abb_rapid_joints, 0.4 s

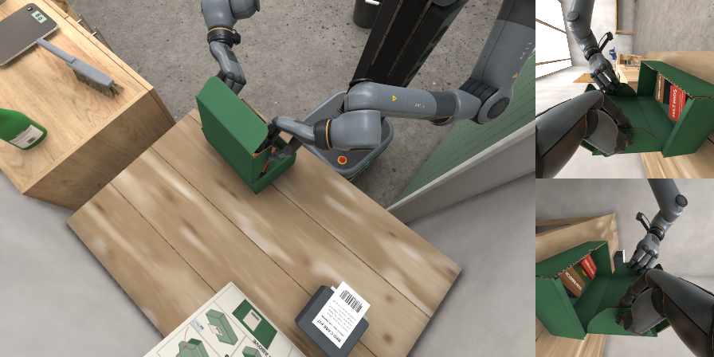R joints 22 49 -37 112 64 -29 -69, 614 -88 160, 76 18 -62, -9 98 17, 0, tips 16 33 123, 24 48 123, 6 49 124, -13 52 120. L joints 11 26 -18 112 54 -49 -80, 612 96 160, 77 -13 -63, 4 99 -16, 0, tips 16 -34 123, 24 -49 123, 6 -50 124, -14 -60 120. Torso joints 711. Base. Camera 783 318 754, -20 -27 -94, -76 65 -2
T_ROB_R: MoveAbsJ [21.9,49.1,-37.3,112.0,63.9,-28.5,-68.6], vmax, fine, tool0;
T_ROB_R: g_MoveTo 0.0;
T_ROB_R: Set_thumb [16.5,32.9,122.8];
T_ROB_R: Set_index [23.5,47.7,123.5];
T_ROB_R: Set_middle [5.6,48.6,124.0];
T_ROB_R: Set_ring [-13.0,52.2,120.4];
T_ROB_L: MoveAbsJ [10.7,25.7,-18.5,112.4,53.5,-49.1,-80.2], vmax, fine, tool0;
T_ROB_L: g_MoveTo 0.0;
T_ROB_L: Set_thumb [16.0,-34.4,122.7];
T_ROB_L: Set_index [23.6,-48.7,123.3];
T_ROB_L: Set_middle [5.6,-50.3,123.9];
T_ROB_L: Set_ring [-13.7,-59.9,119.9];
Set_torso [710.9];
Set_base [0.0,0.0,0.0];

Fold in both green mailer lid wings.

T_ROB_R: MoveAbsJ [18.8,50.0,-38.1,113.0,64.8,-22.8,-74.2], vmax, fine, tool0;
T_ROB_R: Set_thumb [18.2,47.1,118.7];
T_ROB_R: Set_index [22.5,35.6,117.4];
T_ROB_R: Set_middle [5.6,47.7,123.6];
T_ROB_R: Set_ring [-13.1,52.0,120.4];
T_ROB_L: MoveAbsJ [7.3,26.3,-19.0,113.3,56.5,-43.7,-87.6], vmax, fine, tool0;
T_ROB_L: Set_thumb [18.0,-48.4,118.7];
T_ROB_L: Set_index [22.6,-38.3,118.3];
T_ROB_L: Set_middle [5.6,-48.9,123.1];
T_ROB_L: Set_ring [-13.9,-60.1,119.8];
